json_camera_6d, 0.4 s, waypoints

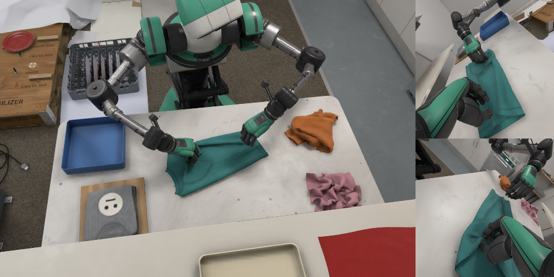R -86 65 1225, -1 54 84, 95 -25 17, 0, tips 16 46 119, 20 60 124, 4 61 123, -13 62 122, -28 64 109. L 165 -9 1217, -2 53 85, 90 -37 25, 16, tips 15 -31 124, 21 -62 126, 4 -62 126, -13 -62 122, -28 -64 110. Base. Camera 1093, 2 -53 -85
{"right": {"position": [-0.086, 0.065, 1.225], "rotation": [-0.301, -0.807, 0.509, 0.954, -0.248, 0.171], "gripper": 0.000, "thumb": [0.016, 0.046, 0.119], "index": [0.020, 0.060, 0.124], "middle": [0.004, 0.061, 0.123], "ring": [-0.013, 0.062, 0.122], "little": [-0.028, 0.064, 0.109]}, "left": {"position": [0.165, -0.009, 1.217], "rotation": [-0.444, -0.764, 0.469, 0.896, -0.368, 0.249], "gripper": 0.016, "thumb": [0.015, -0.031, 0.124], "index": [0.021, -0.062, 0.126], "middle": [0.004, -0.062, 0.126], "ring": [-0.013, -0.062, 0.122], "little": [-0.028, -0.064, 0.110]}, "base": [0.000, 0.000, 0.000]}

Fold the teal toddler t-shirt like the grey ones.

{"right": {"position": [-0.083, 0.065, 1.226], "rotation": [-0.301, -0.807, 0.509, 0.954, -0.248, 0.171], "gripper": 0.000, "thumb": [0.018, 0.060, 0.112], "index": [0.020, 0.045, 0.119], "middle": [0.004, 0.052, 0.121], "ring": [-0.013, 0.056, 0.122], "little": [-0.027, 0.058, 0.109]}, "left": {"position": [0.165, -0.009, 1.217], "rotation": [-0.444, -0.764, 0.468, 0.896, -0.368, 0.250], "gripper": 0.016, "thumb": [0.015, -0.031, 0.124], "index": [0.021, -0.062, 0.126], "middle": [0.004, -0.063, 0.126], "ring": [-0.013, -0.063, 0.122], "little": [-0.028, -0.065, 0.110]}, "base": [0.000, 0.000, 0.000]}
